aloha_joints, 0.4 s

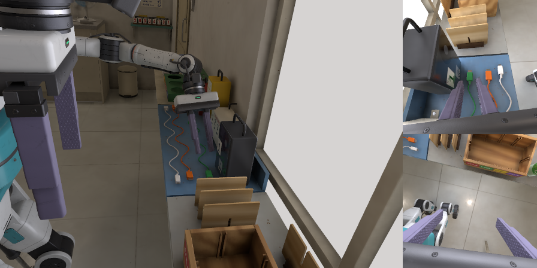R joints 152 76 -114 117 -59 115 -135, 301 -360 278, 0 0 -100, 0 -100 0, 128. L joints 82 21 -84 64 -74 62 -51, 602 0 70, 10 -57 -81, -100 -6 -8, 29. Torso joints 348. Base. Camera 378 -673 488, 26 85 -46, 96 -25 8
[1.438, 0.374, -1.469, 1.125, -1.293, 1.090, -0.898, 0.23, 2.651, 1.329, -1.990, 2.051, -1.037, 2.010, -2.351, 1.00, 0.348, 0.000, 0.000, 0.000]

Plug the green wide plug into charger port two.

[1.380, 0.296, -1.494, 1.067, -1.340, 1.007, -0.909, 0.25, 2.650, 1.328, -1.989, 2.051, -1.037, 2.010, -2.350, 1.00, 0.348, 0.000, 0.000, 0.000]
